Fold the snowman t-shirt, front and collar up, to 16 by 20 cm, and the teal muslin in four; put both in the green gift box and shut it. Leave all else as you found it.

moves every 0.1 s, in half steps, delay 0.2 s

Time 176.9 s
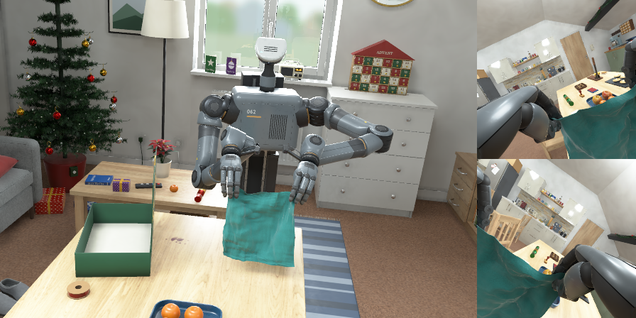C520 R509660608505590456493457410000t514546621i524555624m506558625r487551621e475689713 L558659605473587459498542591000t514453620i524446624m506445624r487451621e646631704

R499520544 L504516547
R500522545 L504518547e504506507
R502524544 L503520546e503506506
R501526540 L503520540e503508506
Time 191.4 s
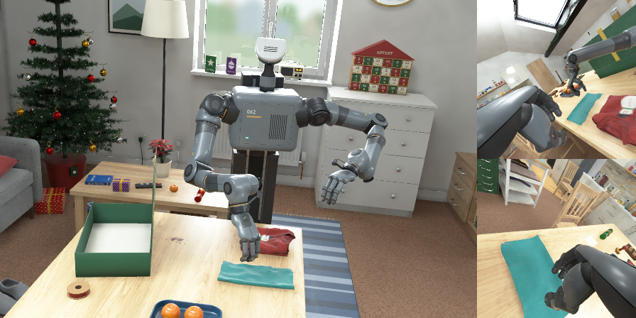C520 R523709603495599515546516413037t517520623i526573625m506573625r485573621e472680697 L597682658468587463549548573027t517475624i525431624m506431624r485431621e660638775

R511506501497478500500i500501500m500501500
R511508501499474499500
R511508501497472497500t500499500
R511508501496470498500
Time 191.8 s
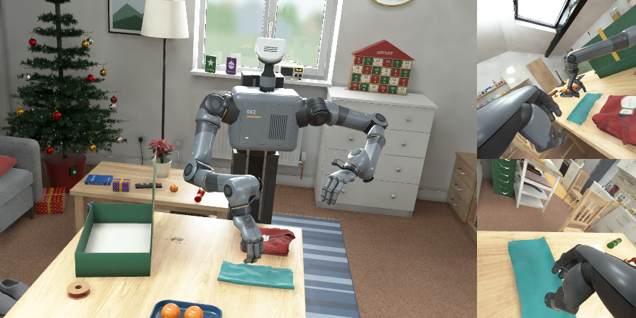C520 R526711602492599513562515423038t517520623i526574625m506574625r485574621e472678695 L597682658468587463549548573027t517475624i525431624m506431624r485431621e660638775

R511510501496470498500r500501500
R513510502496468498500
R511512503495466497500i500501500m500501500
R511512503496466496500
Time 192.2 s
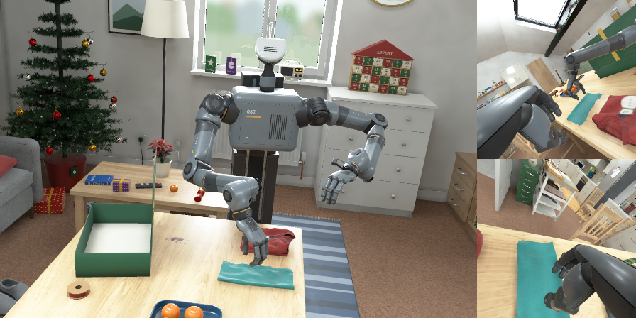C520 R528713601491599509577512437039t516519623i526574625m506574625r485575621e472676693 L597682658468587463549548573027t517475624i525431624m506431624r485431621e660638775

R508514503496468496500t500499500
R508514503493468495500
R507514505492470497500r500501500
R505516506492472497500
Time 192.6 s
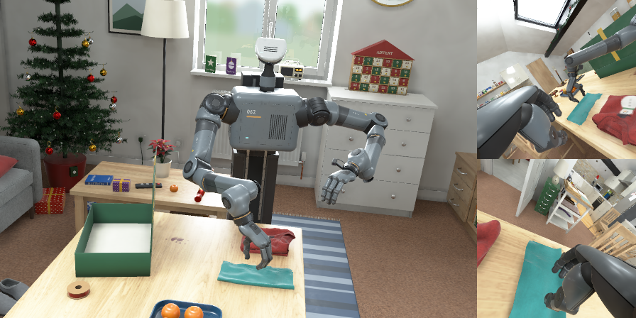C520 R531715601492600503591508458040t516519623i526575625m506575625r485575621e472674691 L597682658468587463549548573027t517475624i525431624m506431624r485431621e660638775

R504516504493474495500
R504514504492474494500
R504512504492476494500t500499500i500501500m500501500
R503512506493480495500
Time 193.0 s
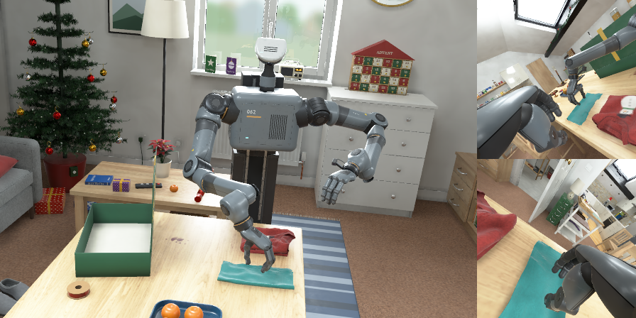C520 R532719601495600495598504479041t516518623i526575625m506575625r485576621e472673690 L597682658468587463549548573027t517475624i525431624m506431624r485431621e660638775

R500510506495484497500
R500506506
R500502506499498499500
hold
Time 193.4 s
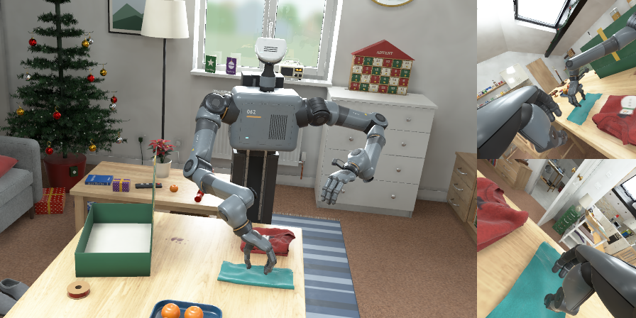C520 R533721601499600490600500493042t516518623i526576625m506576625r485576621e473672689 L597682658468587463549548573027t517475624i525431624m506431624r485431621e660638775

hold
hold
R498502504
R498506504503500500500
R501508504
